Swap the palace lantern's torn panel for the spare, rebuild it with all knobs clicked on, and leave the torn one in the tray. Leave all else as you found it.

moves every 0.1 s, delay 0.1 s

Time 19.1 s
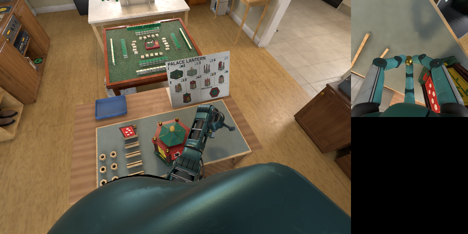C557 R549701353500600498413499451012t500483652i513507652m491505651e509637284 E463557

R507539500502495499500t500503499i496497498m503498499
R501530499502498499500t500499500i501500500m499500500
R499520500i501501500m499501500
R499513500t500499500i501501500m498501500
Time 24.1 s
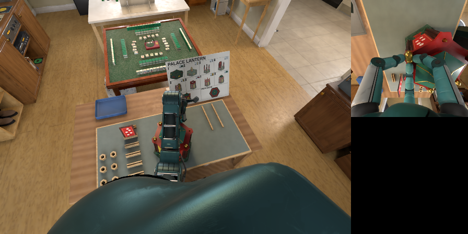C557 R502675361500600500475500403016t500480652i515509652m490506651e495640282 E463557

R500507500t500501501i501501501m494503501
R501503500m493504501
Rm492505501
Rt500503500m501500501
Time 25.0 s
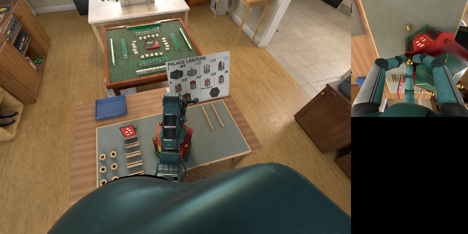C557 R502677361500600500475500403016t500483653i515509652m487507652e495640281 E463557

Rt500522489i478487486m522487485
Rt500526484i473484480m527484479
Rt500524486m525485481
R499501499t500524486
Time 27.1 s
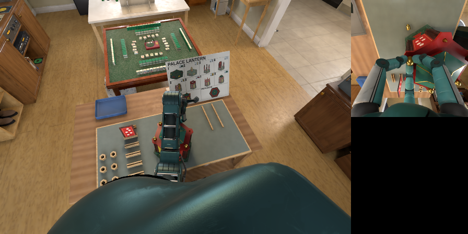C557 R502675361500600500475500403011t500486652i514508651m489506651e495640282 E463557

R500499500m514493491
R500491501m514493492
R502482501m514494492
R512478497500505500500m514494492
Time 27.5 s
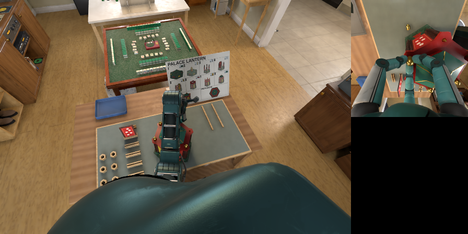C557 R502673361500600500475500403011t500486652i514508651m489506651e495640282 E463557

R523481492500510500500m514494492
R532489488500514500500m514494492
R538498486500517500500m514494492
R540508485500518500500m514494492
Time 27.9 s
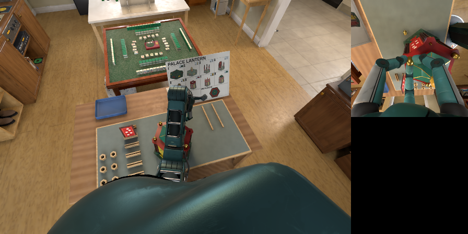C557 R511666358500600500462500407011t500486652i514508651m489506651e498639283 E463557

R539517484499518500500m514494492
R538525484499518499500m514494492
R537530484500517499500m514494492
R534533484500517499500m514495492
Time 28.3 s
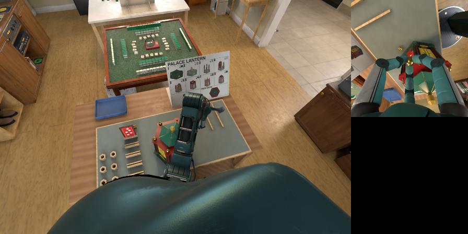C557 R529672351500600500438500421011t500486652i514508651m489506651e503641279 E463557

R532535484500517499500m514495492
R531538484500517500500m514495492
R529539485500517500500i484492491m514495492
R527540485500518499500i484492491m514495492
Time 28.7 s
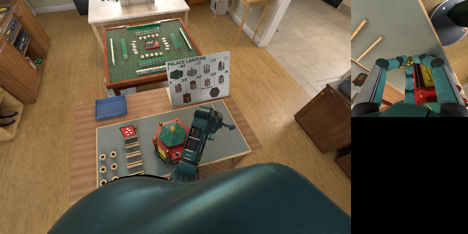C557 R543688344499600500420499440011t500486652i514508651m489506651e506643273 E463557

R524540485500517499500i484492491m514495492
R520538487500516499500i484492491m515495492
R516536489500514499500t500510496i488494494m511496495
R509531494501508499500t500503498i496498498m504499498
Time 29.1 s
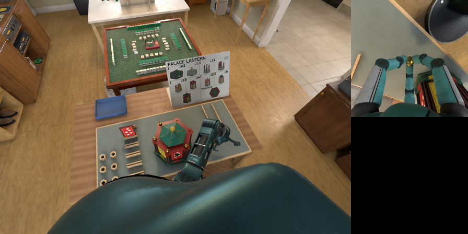C557 R554706338499600499407499462011t500486652i514508651m489506651e508643273 E463557

R503526498t500499500i501500500m499500500
R499520500500500500500t500499500
R499513500t500499500i501501500m499501500
Rt500498500i502501500m498501500
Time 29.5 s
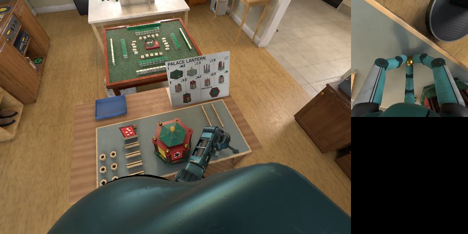C557 R556718336499600500405499469015t500484653i515509652m488507652e510642275 E463557

R499502500t500493500i505503500m495503500
Rt500491500i506503500m494503500
Rt500491500
Rt500492501i504502501m497502501
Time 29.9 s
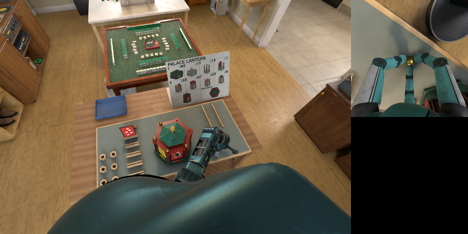C557 R556719336500600500405500469022t500482651i519511651m484509652e511641275 E463557

Rt500494501i503502501
R500501499t500498501i501501501m499500501
Rt500504499i495497498m505497498
Rt500510497i489494495m511494495
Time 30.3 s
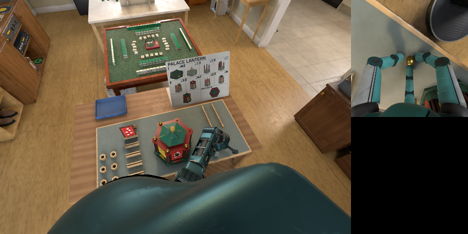C557 R556719337500600500405500469029t500476652i521512652m482510652e510641275 E463557

Rt500513495i485491493m515492492
Rm510494494
Rt500503499i497498499m503498499
Rt500496502i504503503m495503503
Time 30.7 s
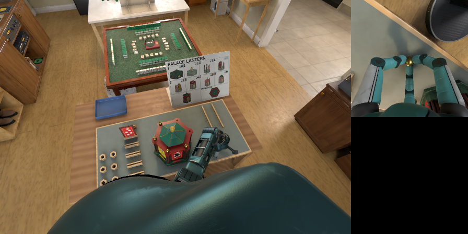C557 R556719336500600500405500469013t500483649i513508649m490506648e510641275 E463557

R500498500i505503503
R501489500t500496502m495503502
R500478501t500499501i501501501m499501501
R494472503500499500500t500504499i495497498m505497498
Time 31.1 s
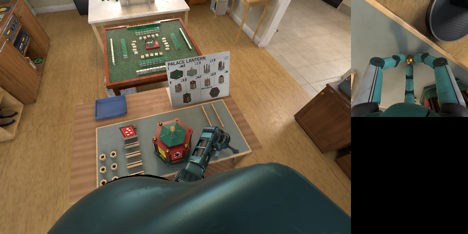C557 R557716336500600500405500469023t500479652i518510652m485509651e510642274 E463557

R486470507499498499500t500502501i498499501m499500501
R477463515498497499500t500502499i496498499m503498499
R469455523498497498500t500499501i502501501m497502502
R464451528498497498500t500502499i498499499m502499499
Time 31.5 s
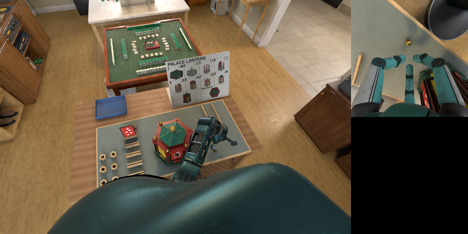C557 R549700341502600499406501466017t500482651i515509651m487508651e507643274 E463557

R462452529498498499500t500506498i493496497m507496497
R460453530t500499500i501500500m499500500
R457455529499501499500t500501500i498499499m502499499
R451460525500502499500t500497502i504503503m494503503
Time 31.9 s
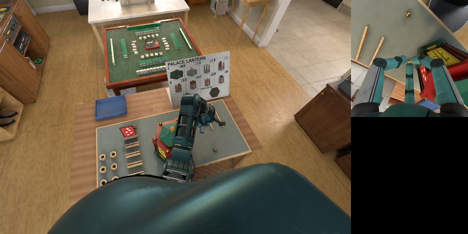C557 R532680353504600497407503464012t500484651i512507650m489506650e502639284 E463557

R446465520501502500500i503502502
R440474512501503502500t500498501
R436483504501504502500
R436494495501504502500
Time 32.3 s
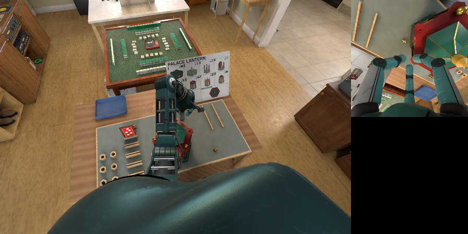C557 R507666360504600499405503468019t500482652i516509652m485509652e493633293 E463557

R438503488501503503500
R452510486500503503500
R469513489500502502500
R485509494
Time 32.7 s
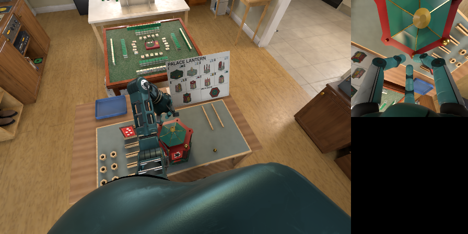C557 R484668356501600500404501473020t500482652i516509652m485509652e482633292 E463557

hold
hold
hold
R500500500
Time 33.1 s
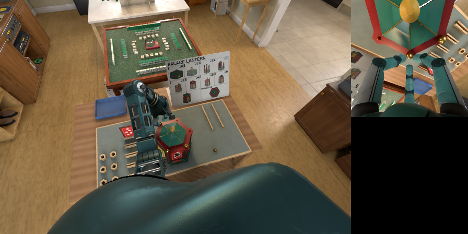C557 R481669355500600500404500473020t500482652i516509652m485509652e480634290 E463557

hold
hold
hold
R500508499
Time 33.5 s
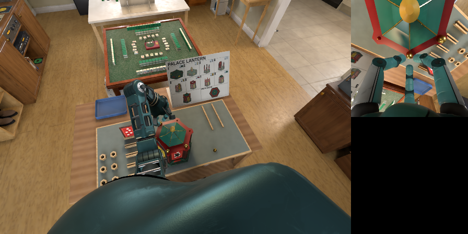C557 R481669355500600500404500473020t500482652i516509652m485509652e481634290 E463557

R500515499
R500515499
R500511499
R500509500
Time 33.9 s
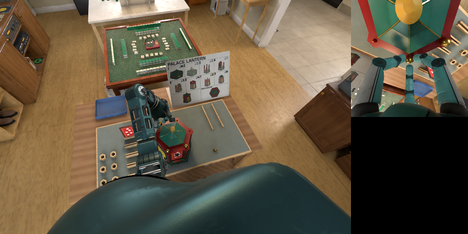C557 R481675355500600500404500473020t500482652i516509652m485509652e481635289 E463557

R500508500
hold
hold
Rt500502500i498499500m502499500
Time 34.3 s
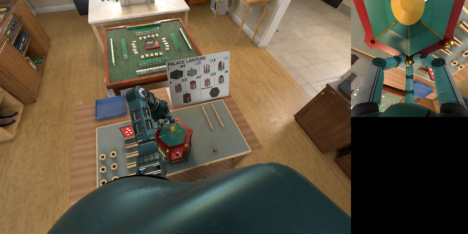C557 R481677355500600500404500473020t500482652i516509652m485509652e481636288 E463557

Rt500504500i496498500m504497500
hold
Rt500501500i499500500m502499499
Rt500508496i489494494m512493493
R500503500t500517491i479488486m522487485
Rt500522487i473485480m529483478
Ri475486481
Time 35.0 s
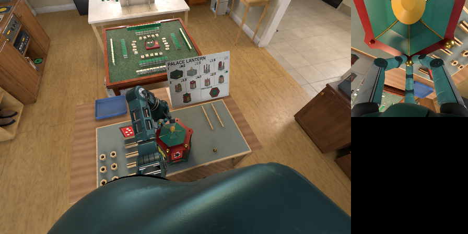C557 R481677355500600500404500473014t500485652i513507651m486508653e481636288 E463557

Ri475486482
Rt500520488
R500501499499500500500
hold
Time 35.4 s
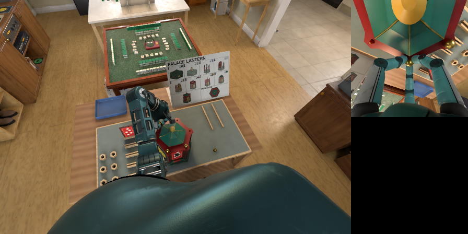C557 R481677355500600501404500472013t500485651i512507651m486508653e481636288 E463557

hold
R500496499t500517491i479488486m525485482
R500492499t500515492i481489488m523486484
R500493500t500509495i488494493m516490490
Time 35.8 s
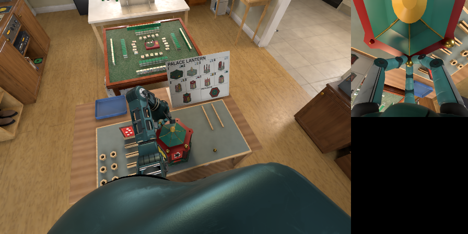C557 R481676354499600500404500473012t500486651i512507651m487508652e481636288 E463557

Rm516490490
Rt500510495i487493493m517490489
Rt500511495i486493492m515490490
Rt500509496i489494494m512492493
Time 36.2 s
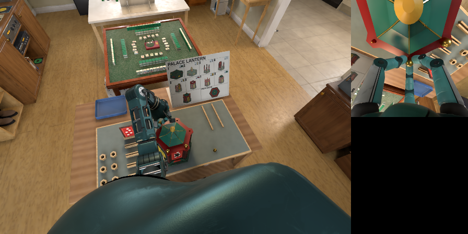C557 R481675355500600500404500473012t500485651i512507651m488507651e481635288 E463557

Rt500507497i491495495m510494494
Ri491495496
Rm509494495
R500498500m509494495
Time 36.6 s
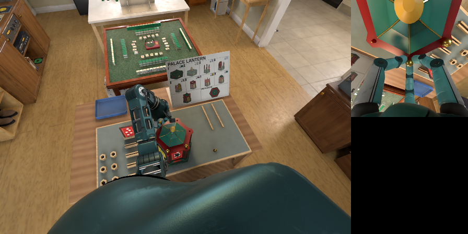C557 R481675354500600500404500473013t500485651i513507651m488507652e481635288 E463557

R500490501
R503483502
R515482507500499500500
R529485511499497500500
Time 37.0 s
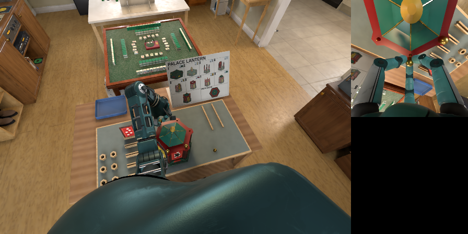C557 R483670355500600500404500472013t500485651i513507652m488507652e481635290 E463557

R542490514498495501500
R551496513499494501500
R554503508500493500500
R554509503500493500500i491494495m510493495
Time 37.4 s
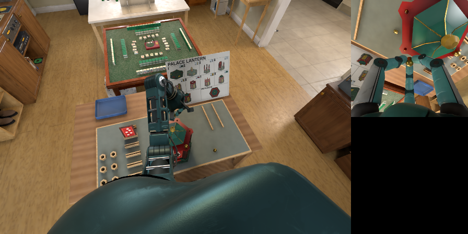C557 R502667361499600498406498465013t500485651i513507652m488507652e489632294 E463557

R551516496500492500500t500509496i489493494m511492494
R549522490501492500500t500510495i487492492m513491492
R544527485501492500500t500511495i487491492m514491492
R540532481501492500500i487492492m513491491
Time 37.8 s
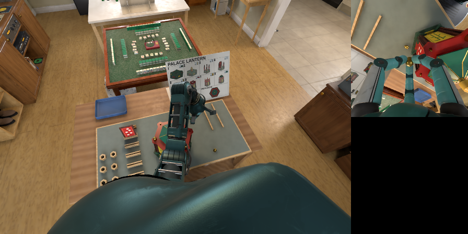C557 R524675358498600498411498454012t500485651i512507651m488507652e499635290 E463557

R535535477502491500500i487492492m513491491
R531537474502491500500i487492492m513491491
R526539472502492499500i487491492m513491492
R522541471502491499500i487491492m513491492
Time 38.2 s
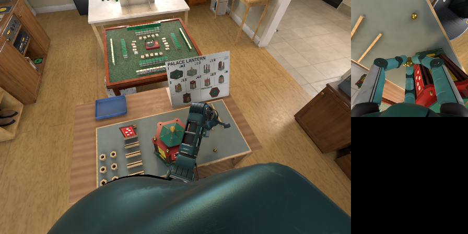C557 R539691348498600499418498443012t500485651i512507651m488507651e504641278 E463557

R518543472501491499500i487491492m513491492
R515543475500491499500t500508496i490493494m510493494
R509540485500494499500t500503499i497498499m503498499
R503535494t500499500i501500500m499500500
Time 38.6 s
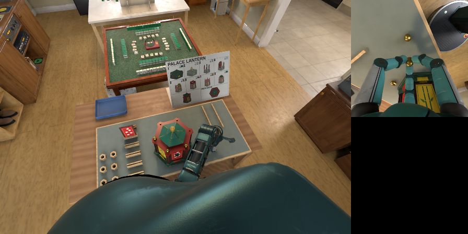C557 R547709337499600500426499432012t500485651i512507651m488507651e505645267 E463557

R500525500500499499500t500499500
R500515501t500498500i501501500m499501500
R500507500t500498500i502501500m498501500
Rt500496500i503502500m497502500
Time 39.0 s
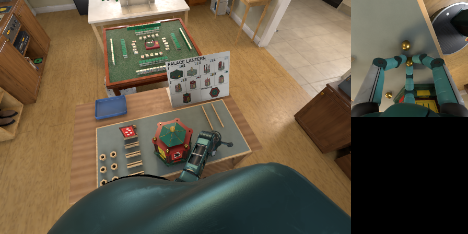C557 R547719337500600499427500431016t500483652i514508652m486508652e506645267 E463557

Rm496502500
Rt500495500i503502500
Ri503502500m496502500
Ri503502500
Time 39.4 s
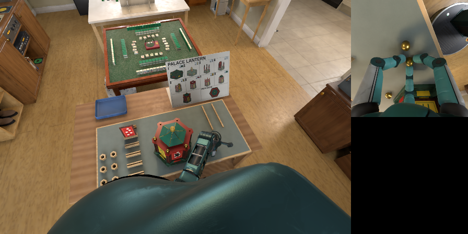C557 R547719337500600500427500431021t500481651i516509651m484509651e506645268 E463557

Rt500497501
Rt500496501i502501501m497501501
Rt500501500i497498499m503498499
Rt500505499i491495497m509495497
Rt500510497i486492494m514492494
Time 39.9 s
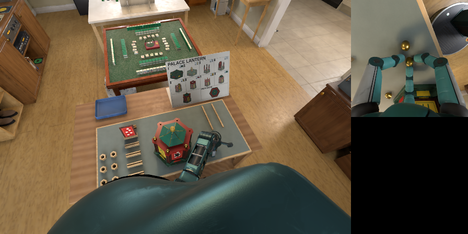C557 R547719337500600500427500431023t500479651i517510651m483510651e506645268 E463557

hold
Rt500495503i508505504m492505504
Rt500493503i510506504m490506504
Rt500492503i511506504m489506504
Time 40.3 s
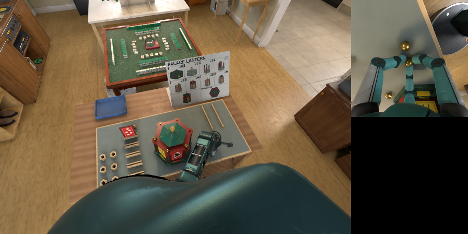C557 R547719337500600500427500431018t500482651i515508651m486508651e506645267 E463557

Rt500493503
Rt500494502
hold
hold
R500490500
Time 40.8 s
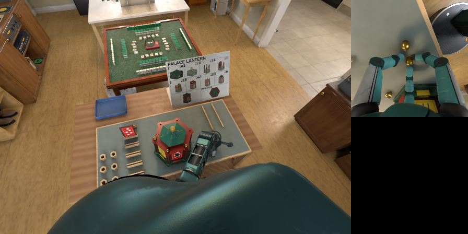C557 R547719337500600500427500431030t500477653i521512653m480512652e506645268 E463557

R499475500t500501501i499500501m500500501
R499457501t500507499i494497499m505497499
R496444501i493496499m506496499
R491438500499498499500t500507497i492495496m509495496
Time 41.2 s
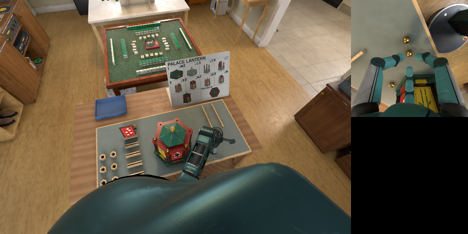C557 R546705337500600500427500431028t500479653i519511653m480511653e504646265 E463557

R484439500498497499500t500502500i498499500m502499500
R474444500498495498500m501500500
R465449500498493498500i501501501
R457454497498491499500
